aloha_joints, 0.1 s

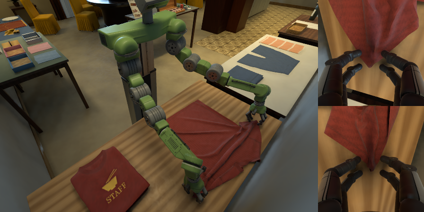R joints 12 42 22 33 34 -100 18, 719 -323 824, 24 0 -97, 97 0 24, 41, tips 18 -28 147, 18 28 146, -18 28 146, -18 -28 146. L joints 16 53 16 22 31 -91 11, 731 365 825, 25 0 -97, -97 -1 -25, 40, tips 18 28 146, 18 -28 146, -18 -28 147, -18 28 146. Torso joints 649. Base. Camera 771 -603 1694, -52 47 -71, 69 73 -2
[0.277, 0.922, 0.275, 0.381, 0.541, -1.591, 0.194, 0.32, 0.018, 0.028, 0.146, 0.018, -0.028, 0.146, -0.018, -0.028, 0.147, -0.018, 0.028, 0.146, 0.215, 0.739, 0.383, 0.569, 0.588, -1.742, 0.318, 0.32, 0.018, -0.028, 0.147, 0.018, 0.028, 0.146, -0.018, 0.028, 0.146, -0.018, -0.028, 0.146, 0.649, 0.000, 0.000, 0.000]

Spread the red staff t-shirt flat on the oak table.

[0.277, 0.909, 0.299, 0.385, 0.549, -1.611, 0.203, 0.32, 0.018, 0.028, 0.147, 0.018, -0.028, 0.146, -0.018, -0.028, 0.147, -0.018, 0.028, 0.146, 0.215, 0.732, 0.401, 0.573, 0.597, -1.761, 0.327, 0.32, 0.018, -0.029, 0.146, 0.018, 0.028, 0.146, -0.018, 0.028, 0.146, -0.018, -0.028, 0.146, 0.649, 0.000, 0.000, 0.000]
